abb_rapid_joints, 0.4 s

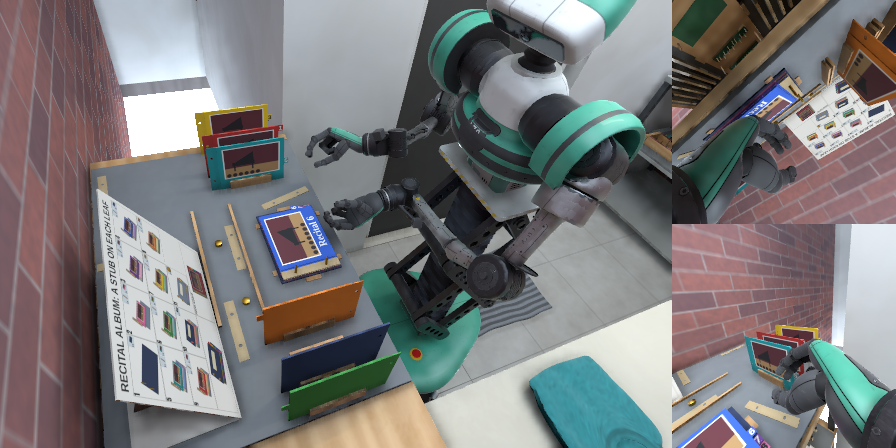R joints -18 21 -27 137 -58 -75 113, 407 -212 156, 79 3 -62, 30 -89 34, 20, tips 15 29 125, 23 65 125, 6 64 125, -10 41 66, -22 39 59. L joints 34 17 -91 103 -53 -89 -86, 418 -31 137, 86 1 52, -52 0 86, 25, tips 15 -27 124, 24 -67 125, 6 -67 125, -10 -40 66, -21 -39 60. Torso joints 322. Base. Camera 749 591 868, -32 -59 -74, -92 37 11
T_ROB_R: MoveAbsJ [-18.0,20.7,-26.6,137.4,-57.8,-75.2,112.5], vmax, fine, tool0;
T_ROB_R: g_MoveTo 20.2;
T_ROB_R: Set_thumb [14.9,29.3,124.6];
T_ROB_R: Set_index [23.3,64.6,125.5];
T_ROB_R: Set_middle [6.2,64.5,125.4];
T_ROB_R: Set_ring [-10.2,40.6,65.6];
T_ROB_R: Set_little [-21.7,39.3,59.3];
T_ROB_L: MoveAbsJ [34.3,16.8,-90.8,102.8,-53.1,-88.6,-86.4], vmax, fine, tool0;
T_ROB_L: g_MoveTo 25.4;
T_ROB_L: Set_thumb [14.7,-26.9,124.0];
T_ROB_L: Set_index [24.0,-67.4,125.2];
T_ROB_L: Set_middle [6.0,-67.2,124.9];
T_ROB_L: Set_ring [-9.8,-40.0,65.8];
T_ROB_L: Set_little [-21.4,-39.1,59.5];
Set_torso [322.4];
Set_base [0.0,0.0,0.0];

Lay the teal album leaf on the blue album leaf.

T_ROB_R: MoveAbsJ [-20.8,18.0,-10.8,134.7,-48.9,-69.4,134.0], vmax, fine, tool0;
T_ROB_R: g_MoveTo 20.3;
T_ROB_R: Set_thumb [14.8,29.5,124.3];
T_ROB_R: Set_middle [6.2,64.8,125.4];
T_ROB_R: Set_little [-21.5,39.4,59.3];
T_ROB_L: MoveAbsJ [34.8,14.6,-90.0,101.4,-51.7,-88.4,-87.6], vmax, fine, tool0;
T_ROB_L: Set_thumb [14.8,-27.1,124.1];
T_ROB_L: Set_index [23.9,-67.5,125.1];
T_ROB_L: Set_ring [-9.9,-40.1,65.8];
T_ROB_L: Set_little [-21.1,-39.3,59.4];
Set_base [0.0,0.1,0.0];
